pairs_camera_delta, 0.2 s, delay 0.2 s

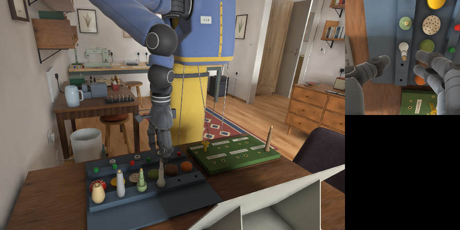R -39 128 705, -2 93 37, -38 -35 86, 46, tips 0 -35 177, 15 34 178, -15 33 178. Base. Camera 1293, 3 -93 -36

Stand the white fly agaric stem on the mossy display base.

position x=-1 y=+30 z=+13 grip=-14 thumb thumb_x=+0 thumb_y=+8 thumb_z=+0 index index_x=+0 index_y=-7 index_z=+0 middle middle_x=+0 middle_y=-8 middle_z=+0 | base forward=+0 left=+0 turn_left=+0.0
